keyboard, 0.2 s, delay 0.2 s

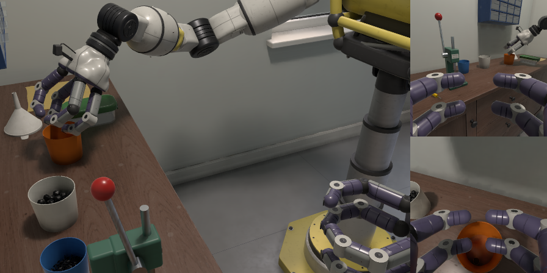R -417 552 929, -53 68 -51, -70 0 72, 24, tips 29 -25 210, 29 25 210, -29 25 210, -29 -25 210. L 209 519 519, -97 7 22, 22 0 98, 50, tips 29 38 212, 29 -38 212, -29 -38 212, -29 37 212. Camera 1468, 0 53 85, 100 0 0

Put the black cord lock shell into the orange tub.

R> d9 r24 w4 z36 thumb 0 -5 8 index 0 1 1 middle 0 1 1 ring 0 0 1 L> x1
